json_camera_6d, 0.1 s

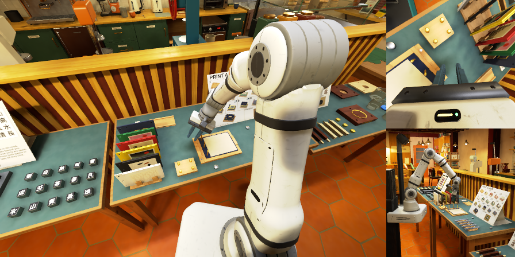R -2 38 717, -43 68 59, -89 -44 -13, 26. Base. Head 9 49. Camera 667, 0 -66 -75
{"arm": {"position": [-0.002, 0.038, 0.717], "rotation": [-0.171, 0.581, -0.796, -0.889, -0.440, -0.130], "gripper": 0.026}, "base": [0.000, 0.000, 0.000], "head": [0.156, 0.855]}

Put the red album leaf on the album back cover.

{"arm": {"position": [-0.029, 0.041, 0.721], "rotation": [-0.300, 0.352, -0.887, -0.735, -0.678, -0.021], "gripper": 0.026}, "base": [0.000, 0.000, 0.000], "head": [0.155, 0.855]}
